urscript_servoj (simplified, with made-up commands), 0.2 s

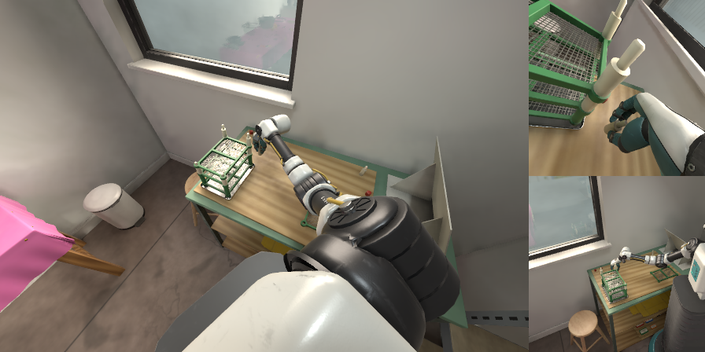R joints 28 30 70 34 -65 -10, 562 -458 89, -2 2 -100, 100 -1 -2, 11, tips 16 33 124, 24 60 125, 6 58 125, -10 43 56, -22 41 51. Torso joints 413. Base. Head -40 52. Camera 53 -54 709, 47 -40 -79, -64 -77 0
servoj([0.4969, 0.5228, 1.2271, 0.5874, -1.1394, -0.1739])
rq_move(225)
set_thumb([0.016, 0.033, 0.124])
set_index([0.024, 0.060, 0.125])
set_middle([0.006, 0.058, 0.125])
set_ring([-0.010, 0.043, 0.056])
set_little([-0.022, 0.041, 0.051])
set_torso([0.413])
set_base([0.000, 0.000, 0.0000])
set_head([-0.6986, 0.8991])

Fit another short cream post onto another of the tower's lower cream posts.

servoj([0.4967, 0.5201, 1.2194, 0.5849, -1.1366, -0.1776])
rq_move(255)
set_thumb([0.016, 0.048, 0.119])
set_index([0.023, 0.052, 0.122])
set_middle([0.005, 0.051, 0.122])
set_ring([-0.011, 0.042, 0.056])
set_little([-0.021, 0.041, 0.052])
set_torso([0.438])
set_base([0.000, 0.000, 0.0002])
